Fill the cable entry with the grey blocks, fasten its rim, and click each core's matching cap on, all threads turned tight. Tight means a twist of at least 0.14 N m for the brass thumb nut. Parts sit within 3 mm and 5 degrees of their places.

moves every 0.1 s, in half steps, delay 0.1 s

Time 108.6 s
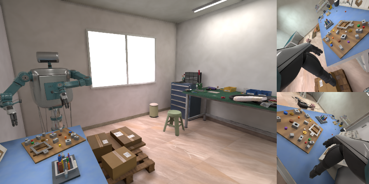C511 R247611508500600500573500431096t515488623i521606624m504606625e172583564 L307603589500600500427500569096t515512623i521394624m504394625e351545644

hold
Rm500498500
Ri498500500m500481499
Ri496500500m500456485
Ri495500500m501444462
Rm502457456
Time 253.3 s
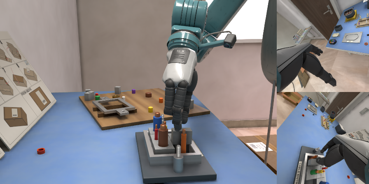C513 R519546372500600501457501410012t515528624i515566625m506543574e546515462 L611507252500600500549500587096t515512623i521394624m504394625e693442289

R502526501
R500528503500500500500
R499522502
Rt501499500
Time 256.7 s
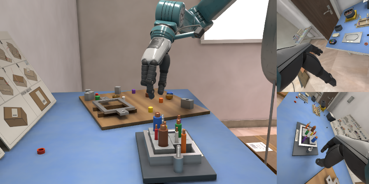C513 R510542420500600500443500418017t515525624i515569625m506543574e553498503 L611507252500600500549500587096t515512623i521394624m504394625e693442289

R497508602501512498500e534414568
R509506591501510498500e559458547
R519508586502510501500e591504532
R536510585502512501500e615526521
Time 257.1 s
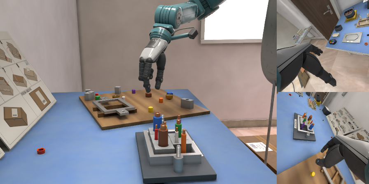C513 R510543441500600499436500423017t515525624i515569625m506543574e562482518 L610507252500600500549500587096t515512623i521394624m504394625e693442289

R569510582503514500500e639516518
R600508574503514500500e667518500
R614510557503512500500e686528471
R603518539501510498500e669534446
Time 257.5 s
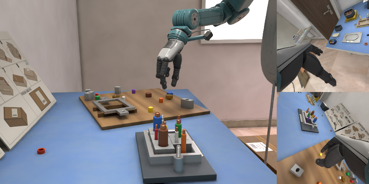C513 R526545458500600500429500429017t515525624i515569625m506543574e592486522 L611507252500600500549500587096t515512623i521394624m504394625e693442289

R565534519e611536442
R529540506500502500500e555530457
R509524502e520516480
hold
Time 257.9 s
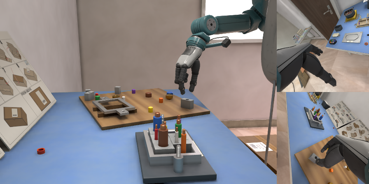C513 R539551462500600500427500432017t515525624i515569625m506543574e618493512 L611507252500600500549500587096t515512623i521394624m504394625e693442289

hold
hold
hold
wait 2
R498516499
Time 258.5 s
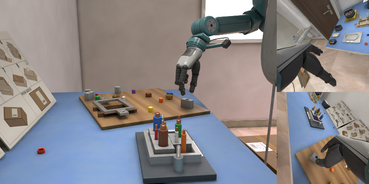C513 R539552462500600500427500432017t515525624i515569625m506543574e618493511 L611507252500600500549500587096t515512623i521394624m504394625e693442289

R498532499500502500500
R500538500
R500534500
R500522500
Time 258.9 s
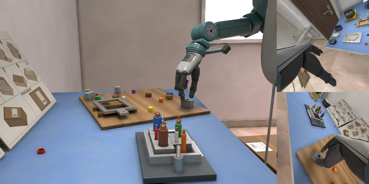C513 R538557462500600500426500432017t515525624i515569625m506543574e618495510 L611507252500600500549500587096t515512623i521394624m504394625e693442289

hold
hold
hold
Rt500504500i500495500
hold
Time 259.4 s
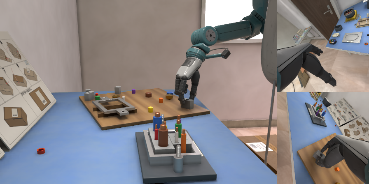C513 R538560462500600500426500433017t515525624i515569625m506543574e618496509 L611507252500600500549500587096t515512623i521394624m504394625e693442289

Rt500504500i500495500
Rt500504500i500495500
Ri500495500
Rt499503500i500495500
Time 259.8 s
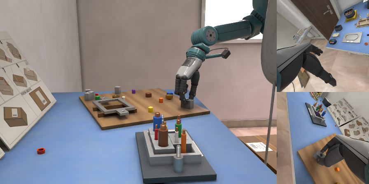C513 R538560462500600500426500433009t515529624i516563626m506543574e618496509 L611507252500600500549500587096t515512623i521394624m504394625e693442289

Rt500499500i500499500
Rt500504499i501495498m500500499
Rt501510497i502490496m500500497
Rt501515496i502487495
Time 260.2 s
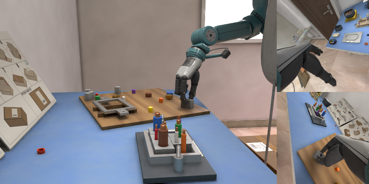C513 R538560462500600500426500433007t515530624i516560625m506544574e618496509 L611507252500600500549500587096t515512623i521394624m504394625e693442289

Rm500500497
Rt502514496m500500497
Rm500500497
Rm500500497
R500496500m500500497
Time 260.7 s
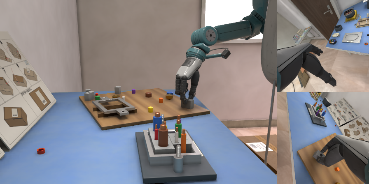C513 R538560462500600500426500433006t515531624i516559625m507544570e618496509 L611507252500600500549500587096t515512623i521394624m504394625e693442289

R500492500
R500476500m500500497
R500454500
R479438498500504500500m500500497
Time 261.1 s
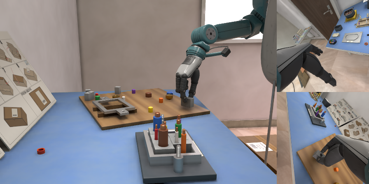C513 R538557462500600500426500433006t516531624i516559625m507544567e618495509 L611507252500600500549500587096t515512623i521394624m504394625e693442289

R441434489498510499500
R407446474498518499500
R387468454500526500500m500501498
R397482426500530500500e375580450
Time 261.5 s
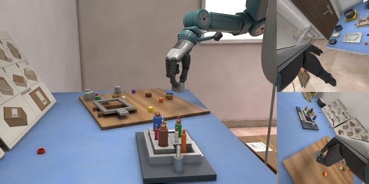C513 R527545459500600499422500438006t516531624i516559625m507544564e607499511 L611507252500600500549500587096t515512623i521394624m504394625e693442289

R426482396500534500500e385582422
R462480374502536501500e408578399
R494478364500536503500e431570380
R518478364499534502500e453562366
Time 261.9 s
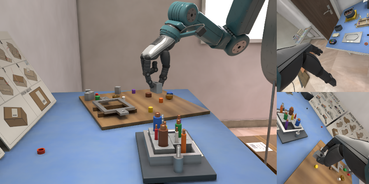C513 R511541439501600500409501459006t516531624i516559625m507545562e583516496 L611507252500600500549500587096t515512623i521394624m504394625e693442289

R532480365500534500500
R537482366500530500500
R536484371499524502500e467514378
R529498397499518502500e473502414
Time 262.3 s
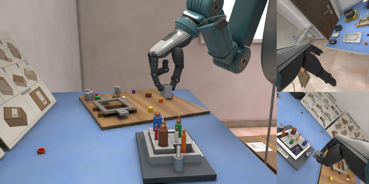C513 R517537410501600500402501483006t516531624i516559625m507545562e575527466 L611507252500600500549500587096t515512623i521394624m504394625e693442289

R519520437500512500500e495500454
R510526469
hold
R501504498500500500500
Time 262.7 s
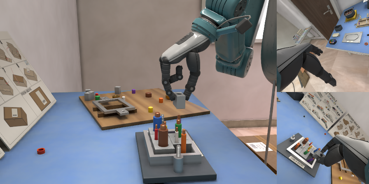C513 R522539394500600500400500492006t516531624i516559625m507545562e572527454 L611507252500600500549500587096t515512623i521394624m504394625e693442289

hold
hold
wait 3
R499502502501502498500t502516495i503485495
R499504502501504498500t502517495
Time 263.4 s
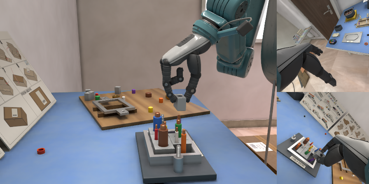C513 R522539394500600500400500492006t516531624i516559625m507545562e573527454 L611507252500600500549500587096t515512623i521394624m504394625e693442289

R500512500t502517494
R502520501i502484494
R502524501
R500524500
